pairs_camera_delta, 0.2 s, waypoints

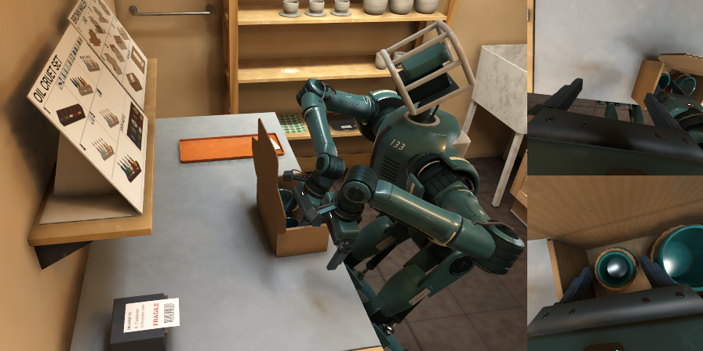R 75 139 1287, -48 78 41, -22 -55 80, 85. L 141 157 1065, -24 67 70, -21 -74 64, 110. Base. Camera 1728, 3 -83 -55

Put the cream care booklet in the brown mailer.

R: position x=+1 y=-42 z=-27 rotation rx=-0.1 ry=+0.0 rz=+0.1 | L: position x=+0 y=+0 z=+0
